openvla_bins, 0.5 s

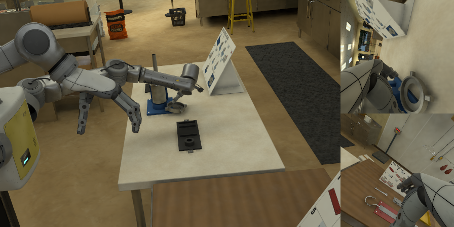R -138 26 879, 10 89 45, 100 -9 -3, 104, tips 9 -10 133, 25 112 135, 7 113 135, -11 113 131. L 37 -79 2024, -49 71 51, -28 42 -86, 104, tips 9 10 133, 25 -108 136, 7 -112 135, -11 -43 71. Base. Camera 1794, -10 -89 -45

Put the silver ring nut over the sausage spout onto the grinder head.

128 128 128 128 128 128 255 128 128 128 128 128 128 128 128 128 128 128 128 128 128 128 128 128 128 255 128 128 128 128 128 128 128 128 128 128 128 128 128 128 128
